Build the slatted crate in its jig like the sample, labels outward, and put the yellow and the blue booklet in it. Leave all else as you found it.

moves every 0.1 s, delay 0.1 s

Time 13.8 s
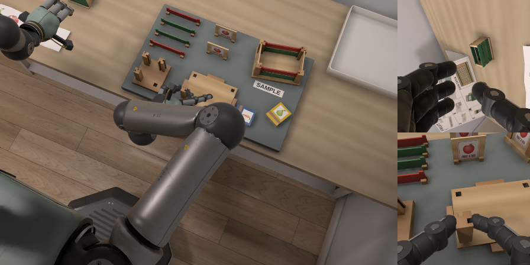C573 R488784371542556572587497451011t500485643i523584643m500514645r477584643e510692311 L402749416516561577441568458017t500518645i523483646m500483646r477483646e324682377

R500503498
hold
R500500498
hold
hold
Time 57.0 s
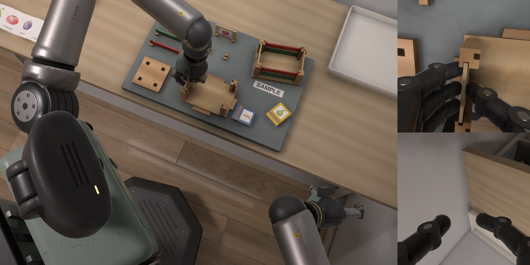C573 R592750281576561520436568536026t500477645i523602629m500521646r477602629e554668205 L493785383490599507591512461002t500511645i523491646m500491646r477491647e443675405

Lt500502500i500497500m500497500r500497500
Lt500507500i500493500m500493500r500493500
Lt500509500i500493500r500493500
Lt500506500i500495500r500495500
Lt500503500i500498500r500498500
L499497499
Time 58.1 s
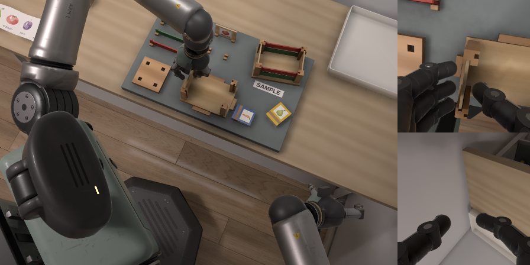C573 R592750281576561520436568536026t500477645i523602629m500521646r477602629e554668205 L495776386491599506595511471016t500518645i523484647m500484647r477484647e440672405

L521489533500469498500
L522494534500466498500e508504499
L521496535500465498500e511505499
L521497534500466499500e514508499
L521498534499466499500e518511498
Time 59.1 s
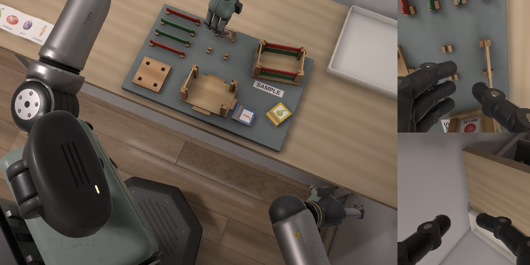C573 R592750281576561520436568536026t500477645i523602629m500521646r477602629e554668205 L519773423496600494556508583016t500518645i523484647m500484647r477484647e453680403

L508514514500486500500
L503509506
R498499499 L500502501501498500500
hold
hold
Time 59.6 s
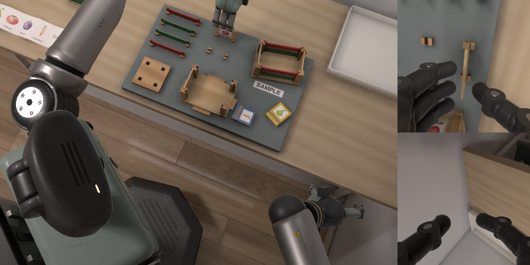C573 R592750281576561520436568536026t500477645i523602629m500521646r477602629e554668205 L523777428496600493539508592016t500518645i523484647m500484647r477484647e461686400

hold
hold
L498506499
L498514498
L498518498
L499516499t500499500i500502500m500502500r500502500
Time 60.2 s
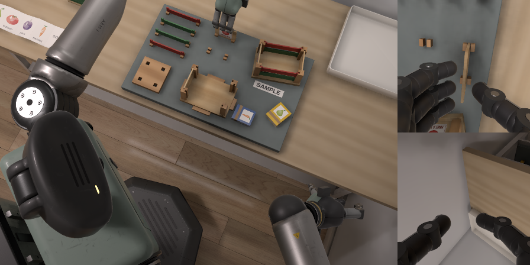C573 R592750281576561520436568536026t500477645i523602629m500521646r477602629e554668205 L523780428496600493540508591016t500518645i523484647m500484647r477484647e461688401

L498514499t500495500i500505500m500505500r500505500
L499509499
L498505499t500495500i500505500m500505500r500505500
Lt500495500i500505500m500505500r500505500
L499499499t500495500i500505500m500505500r500505500
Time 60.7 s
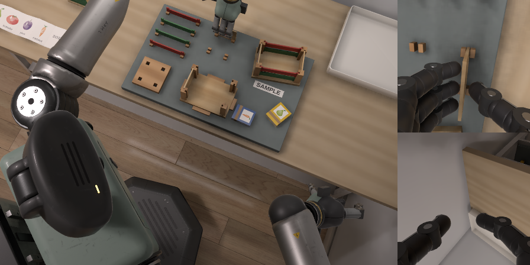C573 R592750281576561520436568536026t500477645i523602629m500521646r477602629e554668205 L523787428496600493540508591008t500514645i523488647m500488647r477489647e461692401

Lt500495500i500505500m500505500r500505500
Lt500499500i500502500m500502500r500502500
Lt500491496i500505498m500505498r500505498
L499498499t500481489i500509495m500509495r500510495
L499488499t500474484i500513493m500513493r500514493
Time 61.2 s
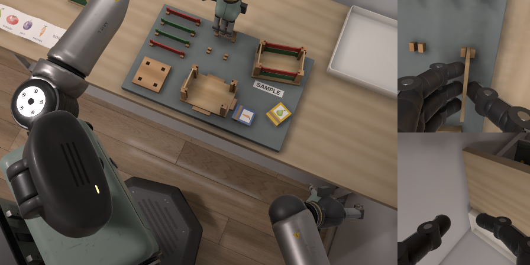C573 R592750281576561520436568536026t500477645i523602629m500521646r477602629e554668205 L523787428496600493540508591001t500511645i523492647m500492647r477492647e461692401

L499477496500498500500r500513493
L499471484501490500500t500476486i500513494m500513494r500514493
L499471471502480501500
L499474462502472500500e483484505
L500479457501468500500e485484503
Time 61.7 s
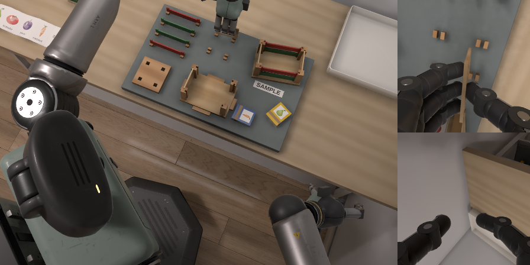C573 R592750281576561520436568536026t500477645i523602629m500521646r477602629e554668205 L523776422498600494524506597000t500509644i523493646m500493646r477493646e456686403

L500483455500466500500e490484500
L500486455500466500500e492489500
L499488455500466500500e496489498
L500488455500465499500e498491498
L500489455499465499500e503492496
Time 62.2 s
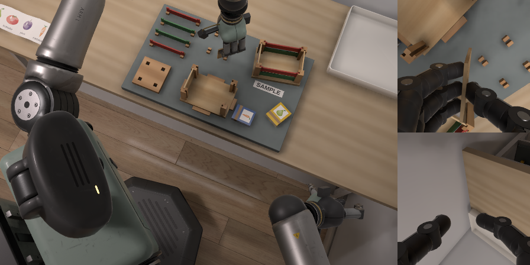C573 R592750281576561520436568536026t500477645i523602629m500521646r477602629e554668205 L524768398503600496462505593000t500509644i523493646m500493646r477493646e449678404

L499491455499465499500e504491495
L499494456499466499500e507495495
L500498458498468499500
L500505469498476499500
L499510481499485499500
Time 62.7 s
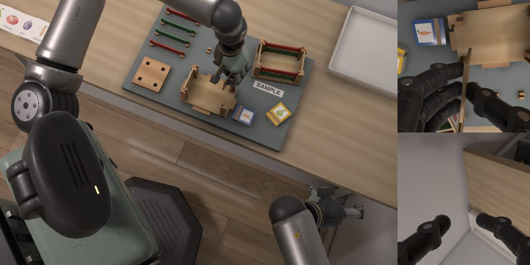C573 R592750281576561520436568536026t500477645i523602629m500521646r477602629e554668205 L524764374508600499415508552000t500509644i523493646m500493646r477493646e451674402

L499508491499492499500
hold
hold
hold
hold
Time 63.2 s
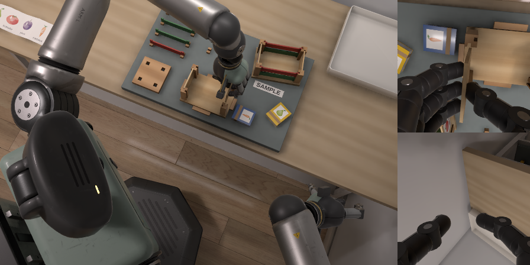C573 R592750281576561520436568536026t500477645i523602629m500521646r477602629e554668205 L524767369510599498408510539000t500509644i523493646m500493646r477493646e453677402

L499503498500500499500
L499506497499500498500
hold
hold
hold
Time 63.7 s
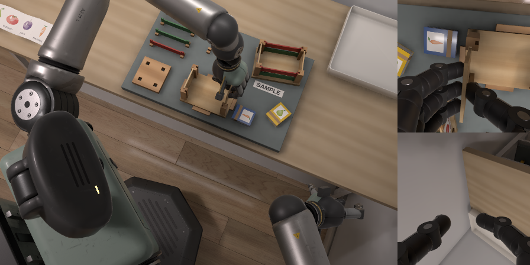C573 R592750281576561520436568536026t500477645i523602629m500521646r477602629e554668205 L524769368512599497409512539000t500509644i523493646m500493646r477493646e452678403

hold
L499501499
L500503500
L499504500
L499504500
hold
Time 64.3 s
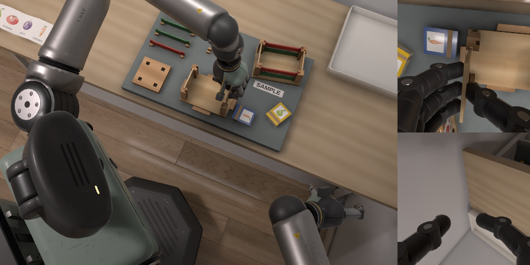C573 R592750281576561520436568536026t500477645i523602629m500521646r477602629e554668205 L524770368512599498409512539000t500509644i523493646m500493646r477493646e452679403

hold
hold
L499510499
L499522500
L499527500
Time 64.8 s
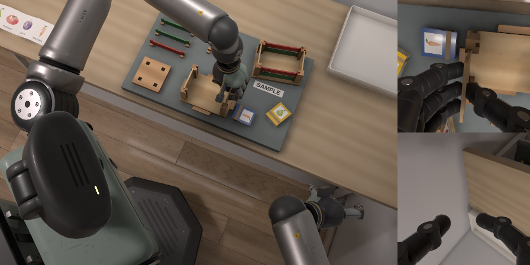C573 R592750281576561520436568536026t500477645i523602629m500521646r477602629e554668205 L524774368512599497409512539000t500509644i523493646m500493646r477493646e453680403

L499525500t500482490i500510495m500510495r500511495e506510500
L498520500t500494498i500504499m500504499r500504499e506508499
L499512500t500501500i500499500m500499500r500499500
L499506499
Lt500500499
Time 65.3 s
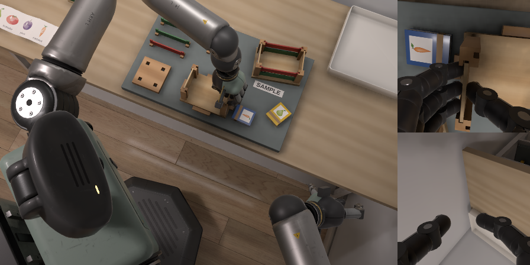C573 R592750281576561520436568536026t500477645i523602629m500521646r477602629e554668206 L524785368512599497409512539001t500511645i523492647m500492647r477492647e455686403

Lt500500499i500499500m500499500r500499500
L499499500t500502500i500497500m500497500r500497500
Lt500507500i500492500m500492500r500492500
Lt500508501i500493500m500493500
Lt500505500i500495500r500495500
